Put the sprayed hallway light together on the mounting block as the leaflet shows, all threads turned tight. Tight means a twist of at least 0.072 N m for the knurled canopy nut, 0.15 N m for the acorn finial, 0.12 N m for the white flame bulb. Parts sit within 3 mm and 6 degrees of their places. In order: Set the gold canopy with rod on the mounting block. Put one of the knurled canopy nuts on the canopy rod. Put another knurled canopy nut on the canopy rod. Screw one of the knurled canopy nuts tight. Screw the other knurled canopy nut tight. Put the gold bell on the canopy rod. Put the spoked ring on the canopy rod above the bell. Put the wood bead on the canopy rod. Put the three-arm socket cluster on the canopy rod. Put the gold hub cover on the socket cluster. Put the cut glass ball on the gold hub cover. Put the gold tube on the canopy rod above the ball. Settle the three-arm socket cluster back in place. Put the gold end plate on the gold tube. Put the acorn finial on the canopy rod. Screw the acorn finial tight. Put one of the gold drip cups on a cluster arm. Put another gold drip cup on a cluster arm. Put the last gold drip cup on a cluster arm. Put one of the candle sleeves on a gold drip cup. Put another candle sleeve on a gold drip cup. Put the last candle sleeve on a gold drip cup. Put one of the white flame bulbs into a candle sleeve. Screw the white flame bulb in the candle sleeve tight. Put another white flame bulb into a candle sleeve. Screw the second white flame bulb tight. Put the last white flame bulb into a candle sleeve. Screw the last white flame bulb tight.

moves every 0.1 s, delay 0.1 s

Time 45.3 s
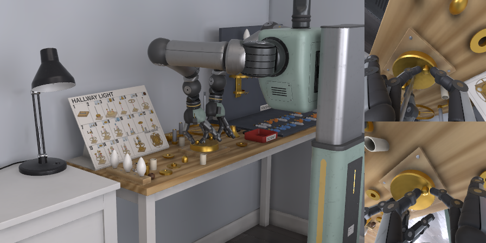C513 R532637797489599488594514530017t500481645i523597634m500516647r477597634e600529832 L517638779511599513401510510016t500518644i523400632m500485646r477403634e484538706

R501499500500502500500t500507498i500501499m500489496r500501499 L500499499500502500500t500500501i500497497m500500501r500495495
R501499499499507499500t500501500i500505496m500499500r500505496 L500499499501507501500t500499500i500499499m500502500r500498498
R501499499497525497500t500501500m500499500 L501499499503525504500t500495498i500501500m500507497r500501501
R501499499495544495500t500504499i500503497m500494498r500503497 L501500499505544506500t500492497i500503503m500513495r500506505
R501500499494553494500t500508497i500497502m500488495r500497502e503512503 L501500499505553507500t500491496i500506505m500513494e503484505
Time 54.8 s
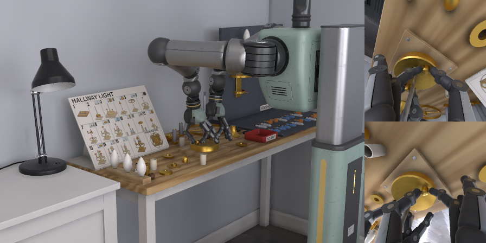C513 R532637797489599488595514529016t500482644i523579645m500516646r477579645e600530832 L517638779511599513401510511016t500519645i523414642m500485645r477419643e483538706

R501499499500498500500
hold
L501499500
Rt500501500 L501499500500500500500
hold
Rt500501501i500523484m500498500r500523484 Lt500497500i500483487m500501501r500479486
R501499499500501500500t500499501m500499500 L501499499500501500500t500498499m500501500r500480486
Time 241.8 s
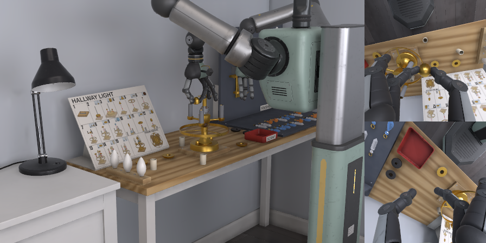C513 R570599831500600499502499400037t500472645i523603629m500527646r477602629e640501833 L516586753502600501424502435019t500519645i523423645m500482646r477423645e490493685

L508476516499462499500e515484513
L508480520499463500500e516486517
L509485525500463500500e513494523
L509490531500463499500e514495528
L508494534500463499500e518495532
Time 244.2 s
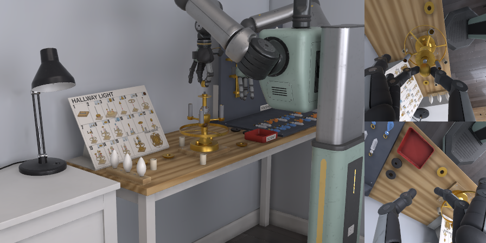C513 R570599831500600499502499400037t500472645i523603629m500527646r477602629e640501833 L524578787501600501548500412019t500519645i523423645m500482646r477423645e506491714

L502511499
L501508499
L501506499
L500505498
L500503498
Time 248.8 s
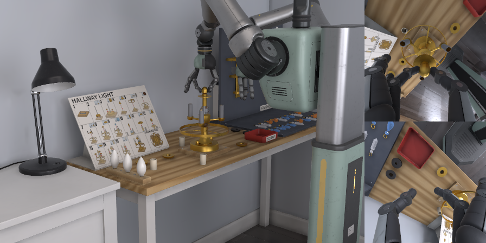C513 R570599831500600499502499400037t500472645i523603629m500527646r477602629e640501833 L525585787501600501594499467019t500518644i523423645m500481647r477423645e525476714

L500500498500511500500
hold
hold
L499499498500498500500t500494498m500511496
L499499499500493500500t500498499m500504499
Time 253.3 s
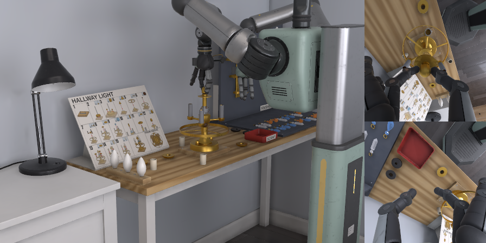C513 R570599831500600499502499400037t500472645i523603629m500527646r477602629e640501833 L525585788501600501514501401022t500520645i523398629m500481646r477401633e505494716

L501499498500554501500t500492497i500506505m500514495r500505504
L501499498501554501500t500490497i500506505m500514495r500506505
L501499498501554501500i500506505r500506504
L500499498501554501500i500507505r500505503e512487500
L501499498501554501500i500507505r500503502
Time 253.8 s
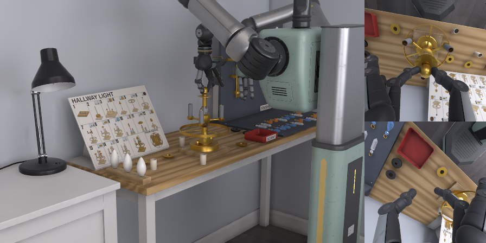C513 R570599831500600499502499400037t500472645i523603629m500527646r477602629e640501833 L525585788502600501424502435019t500520645i523406637m500483646r477411640e510487715

L501499498501554501500i500507504
L501499499501554501500i500507504e514489501
L501499499501553501500i500507504r500498498
L501499498501554501500i500507504
L501499498501554501500
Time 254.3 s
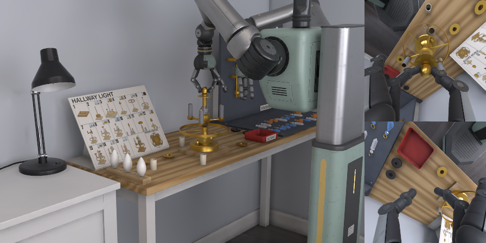C513 R570599831500600499502499400037t500472645i523603629m500527646r477602629e640501833 L525585787502600501404501529019t500520645i523417643m500483646r477415643e517481714

L502499499501554501500e517490502
L502499499501554501500e511494502
L501499498501554501500e502500502
L501499498501554501500e499502502
L501499498501554501500e500502502
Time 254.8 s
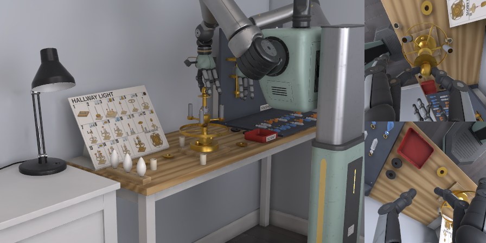C513 R570599831500600499502499400037t500472645i523603629m500527646r477602629e640501833 L524585787502600501463500593019t500520645i523420644m500484646r477416643e521478714

L501499498501554501500e500502502
L502499499501554501500e500502502
L502499499501554501500e499502503
L501499498501555501500e498503502
L501499498501555501500e500502502
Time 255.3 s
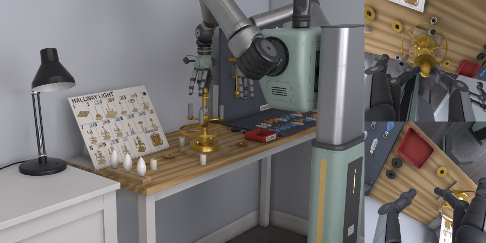C513 R570599831500600499502499400037t500472645i523603629m500527646r477602629e640501833 L524585787501600501566498575019t500520645i523420644m500483646r477416643e521478714

L501499498501554501500e501501502
L502499498501554501500e499502503
L501499498501554501500e497504503
L501499498501554501500e500502503
L501499498501551501500
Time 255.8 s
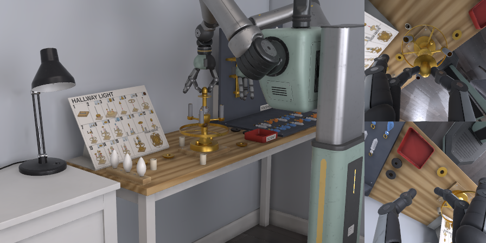C513 R570600831500600499502499400037t500472645i523603629m500527646r477602629e640501833 L524585788501600501599499484019t500519645i523420644m500483646r477416643e521478714

L501499498500531501500
L501499498500511500500
hold
hold
L501499498500497500500t500494498i500501500m500510497r500496497
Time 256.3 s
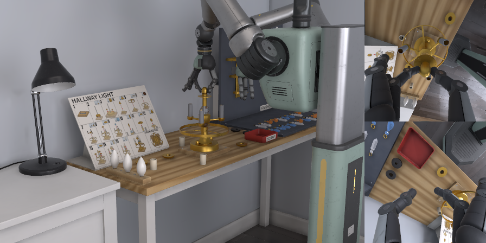C513 R570600831500600499502499400037t500472645i523603629m500527646r477602629e640501833 L524585788501600501590499457019t500519645i523420644m500482646r477416643e523477714

L501499498500492500500t500498499m500504499r500499499
L500499498500475499500t500501500i500499500m500499500r500499500
L500499498500457499500i500499500
L500499498499448499500t500501500
L500499498499446499500t500501500m500500499
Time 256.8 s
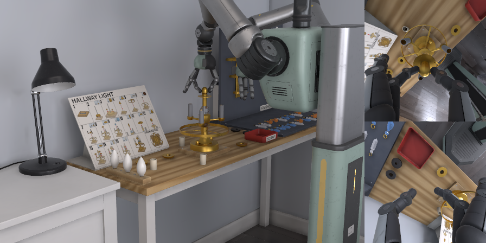C513 R570599831500600499502499400037t500472645i523603629m500527646r477602629e640501833 L524585787501600501599498511023t500520645i523420644m500480647r477417643e518480714

L500500498499446499500t500503500i500496498m500498500r500496498
L500499498500445499500t500504500
L500499498500447499500t500503500
L500499498499447499500i500493495m500499500r500494496
L501500498499446499500i500490493r500490493e492512505
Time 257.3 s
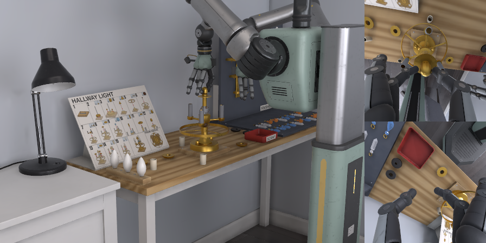C513 R570599831500600499502499400037t500472645i523603629m500527646r477602629e640501833 L524585787502600501544498590028t500524645i523415642m500478647r477413641e510487714

L501500499499446499500i500486490r500493495
L501499499499445499500i500488492r500491493
L501499498500445499500i500491493r500491493
L500499498500446500500r500494494
L500500498499446499500r500496496e496509504
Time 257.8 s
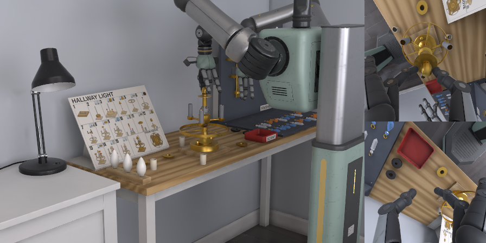C513 R570599831500600499502499400037t500472645i523603629m500527646r477602629e640501833 L525585787502600501456499590029t500524645i523400631m500478647r477401632e506492715

L501500499499446499500r500496496e501502503
L501499499499446499500i500499499r500496496e501501503
L501499499500447499500e501500502
L500499499500447499500e500502502
L499499499499446499500e501502502
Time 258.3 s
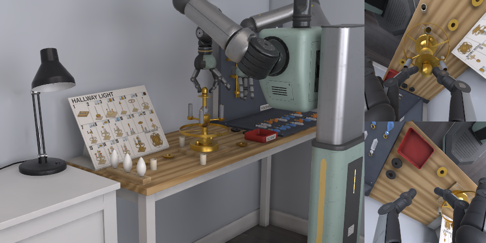C513 R570600831500600499502499400037t500472645i523603629m500527646r477602629e640501833 L525585788501600501400501501029t500524645i523398629m500478647r477402633e505494716

L500499499499447499500e501502502
L500499499500446499500r500496496e501500501
L500499499500447499500e500501501
L500499498500447499500e500501501
L500500498500447499500e500502502
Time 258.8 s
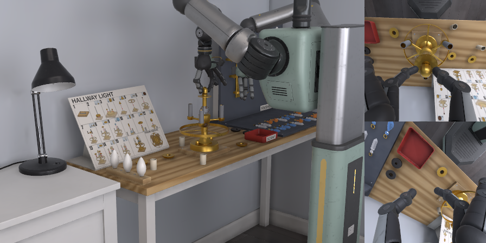C513 R570599831500600499502499400037t500472645i523603629m500527646r477602629e640501833 L525585788501600501436502423029t500524645i523398629m500478647r477402633e505494716

L500499498499445499500r500496496e501501502
L500499499499445499500e500502502
L500499499500447499500e500501501
L500500498500450499500
L499499498500469499500
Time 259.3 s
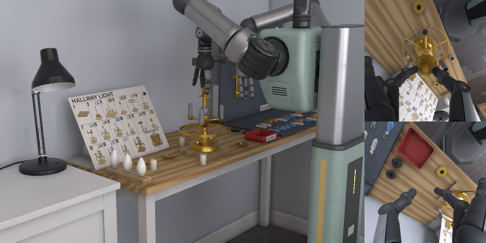C513 R570600831500600499502499400037t500472645i523603629m500527646r477602629e640501833 L525585788501600501538500408029t500524645i523398629m500478647r477403634e505495716

L499499498500488500500r500496496
L500499499500498500500
hold
Lt500498500m500502500r500495495
Lt500495500m500505500
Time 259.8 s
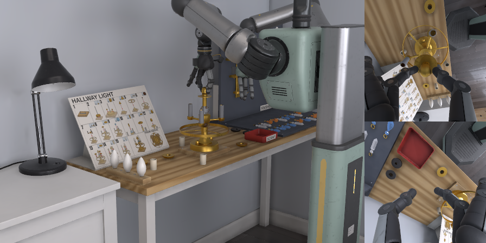C513 R570599831500600499502499400037t500472645i523603629m500527646r477602629e640501833 L525585788502600501548500412029t500524645i523398629m500478647r477403634e504496716

L499499498500501500500
L499499499500502500500t500495500m500504500
L500499499501507500500t500497499i500501501m500505498r500496496e503496501
L500499499501525501500t500494497i500505504m500510496r500498498
L500499499501543501500t500490496i500506505m500514494r500502501
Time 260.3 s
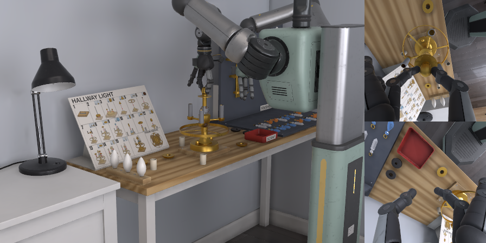C513 R570599831500600499502499400037t500472645i523603629m500527646r477602629e640501833 L524585788501600501532501405021t500521645i523399630m500483646r477403634e505494716

L501499499501551501500i500506505m500513495r500504503e509490500
L501499498501554501500t500490497i500506505r500504503
L501499498501554501500i500507505r500502502e512487499
L501499498500554501500i500507505r500501501
L501498499501555501500i500507504
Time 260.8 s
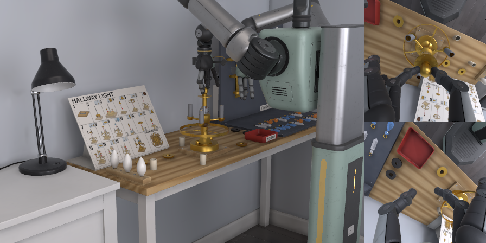C513 R570599831500600499502499400037t500472645i523603629m500527646r477602629e640501833 L525585788501600501439501421019t500520644i523409638m500483646r477410639e511488715

L501499499501554501500i500507504
L501499498501553501500i500507504e513488500
L501499498501554501500i500507504
L501499498501554501500
L501499498501554501500i500504502e515490501
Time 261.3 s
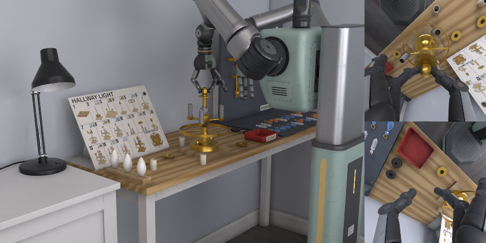C513 R570599831500600499502499400037t500472645i523603629m500527646r477602629e640501833 L525585788501600501400501509019t500520645i523419644m500483646r477411640e516481714

L500499498501554501500
L500499498501554501500e509495502
L500499498500554501500i500502501e502500502
L500499498501555501500e502501502
L500499498501554501500e500501501
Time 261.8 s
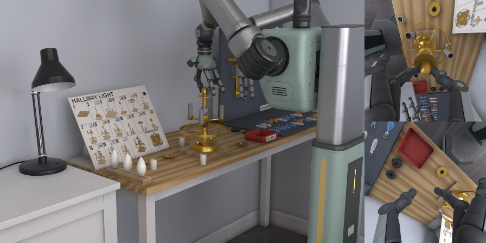C513 R570600831500600499502499400037t500472645i523603629m500527646r477602629e640501833 L524585787502600501454500589019t500520645i523422645m500483646r477411640e521478714

L500499498501554501500e499502502
L500499499501554501500e499502502
L500499499501554501500e500502502
L500499499501553501500e500501502
L500499499501553501500e500501502
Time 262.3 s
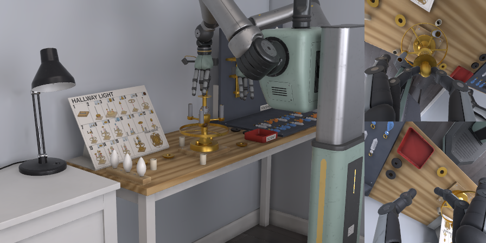C513 R570599831500600499502499400037t500472645i523603629m500527646r477602629e640501833 L524585787502600501550499587019t500520645i523422645m500483646r477411640e521478714

L500499499501554501500e500501502
L500499499501554501500e498502501
L500499499501554501500e500501501
L500499499501554501500e502500501
L500499499501555501500
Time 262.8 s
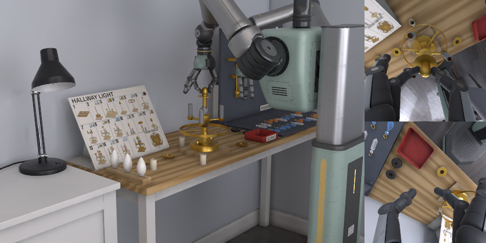C513 R570600831500600499502499400037t500472645i523603629m500527646r477602629e640501833 L524585788501600501600499504019t500520645i523422645m500483646r477411640e521478714

L500499499501550501500
L500499499501531501500
L500499499500511500500
hold
hold
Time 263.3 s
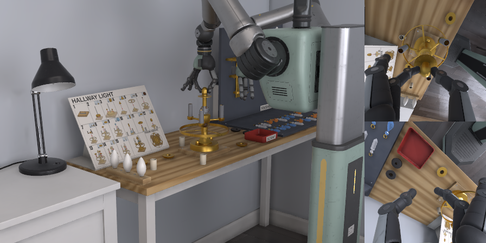C513 R570599831500600499502499400037t500472645i523603629m500527646r477602629e640501833 L524585788501600501590499457019t500520645i523422645m500483646r477411640e525476714

L500499499501498500500t500493497m500510497r500501500
L500499499501493500500t500498499m500503499r500501500
L500499499500475500500t500501500m500499500r500499500
L500499499499456499500
L500499498499448499500m500499500
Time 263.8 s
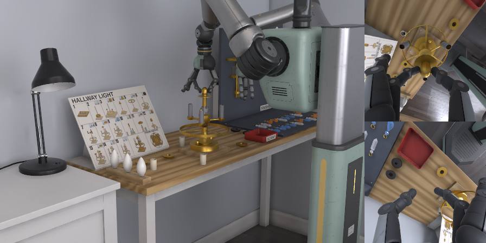C513 R570599831500600499502499400037t500472645i523603629m500527646r477602629e640501833 L524585788501600501600499492022t500521645i523422645m500481646r477413641e522478714

L500499497500447499500t500501500m500499500
L500499497500447499500t500502500m500498500
L501499497499446499500t500503500m500498500r500501501
L501499498499446499500t500502500r500499500
L501500499500446499500t500501500
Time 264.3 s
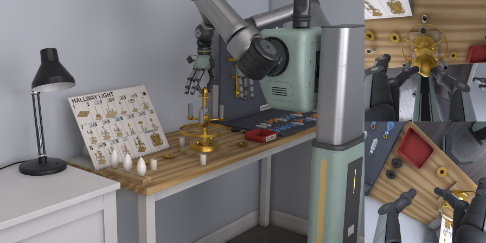C513 R570599831500600499502499400037t500472645i523603629m500527646r477602629e640501833 L524585787501600501561499579027t500524645i523422645m500479646r477411640e513484714

L500500499500446499500i500489494r500494496
L500499498499446499500i500484490m500499500r500491493
L501499498499446499500i500482488r500493495e492511504
L501499498500446499500i500487491
L501499499500447499500i500490493r500491492
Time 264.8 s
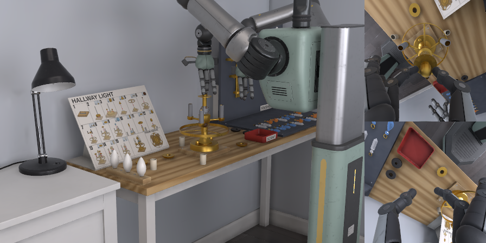C513 R570599831500600499502499400037t500472645i523603629m500527646r477602629e640501833 L524585787501600501466499594028t500524645i523404634m500478646r477406636e507491715

L501500499499446499500r500493494
L500500499499446499500i500497497r500493494e496510505
L500500498499447499500r500493494e500502502
L500499499500445499500i500499499r500496496e503498501
L501499499500446499500e502500502
